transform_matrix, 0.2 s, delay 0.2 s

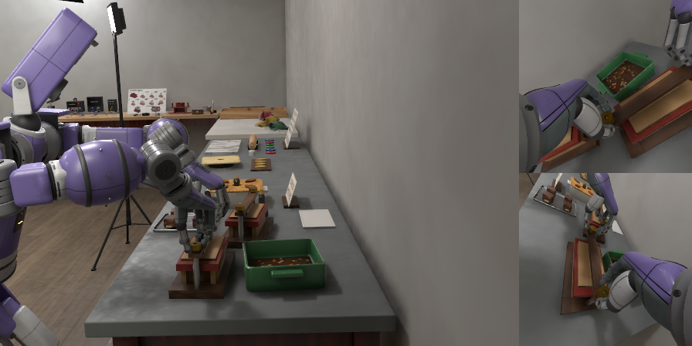R 533 -259 120, 0 -1 -100, 57 82 -1, 25, tips 16 26 125, 23 66 126, 6 66 126, -10 40 66. L 544 -52 120, -1 -1 -100, -99 10 0, 25, tips 15 -27 124, 24 -67 126, 6 -67 125, -10 -40 66. Base. Camera 678 -1327 490, 0 98 -20, 100 0 -3
right matrix: -0.823 0.568 -0.003 0.533 0.568 0.823 -0.007 -0.259 -0.002 -0.008 -1.000 0.120; gripper: 0.025; thumb: 0.016 0.026 0.125; index: 0.023 0.066 0.126; middle: 0.006 0.066 0.126; ring: -0.010 0.040 0.066
left matrix: -0.104 -0.995 -0.006 0.544 -0.994 0.104 -0.009 -0.052 0.010 0.005 -1.000 0.120; gripper: 0.025; thumb: 0.015 -0.027 0.124; index: 0.024 -0.067 0.126; middle: 0.006 -0.067 0.125; ring: -0.010 -0.040 0.066
base: 0.000 0.000 0.000

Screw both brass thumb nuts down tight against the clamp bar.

right matrix: -0.771 0.637 -0.002 0.533 0.637 0.771 -0.009 -0.259 -0.004 -0.008 -1.000 0.120; gripper: 0.007; thumb: 0.015 0.038 0.122; index: 0.023 0.061 0.124; middle: 0.006 0.061 0.123; ring: -0.010 0.040 0.063
left matrix: -0.191 -0.982 -0.004 0.545 -0.982 0.191 -0.005 -0.053 0.006 0.003 -1.000 0.119; gripper: 0.020; thumb: 0.016 -0.032 0.123; index: 0.023 -0.062 0.125; middle: 0.006 -0.065 0.125
